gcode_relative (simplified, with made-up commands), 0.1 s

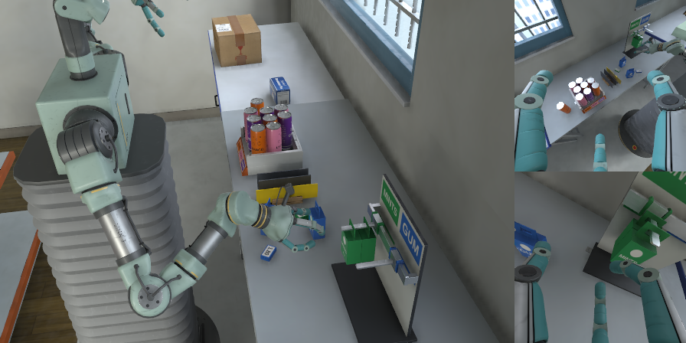R 566 -262 150, 84 7 -53, 3 -100 -8, 74, tips 0 -85 146, 22 12 147, -21 12 147. L 228 377 549, 70 -42 -58, -26 -90 34, 142, tips 0 82 147, 71 -41 147, -71 -41 147. Base. Camera 346 -1238 1047, 7 82 -57, 99 -11 -4

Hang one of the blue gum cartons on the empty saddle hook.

T1 G91 G1 X-5.8 Y21.1 Z-4.4 A0.3 B-2.2 C0.2 S73.3
T2 G91 G1 X0.0 Y0.4 Z-0.1
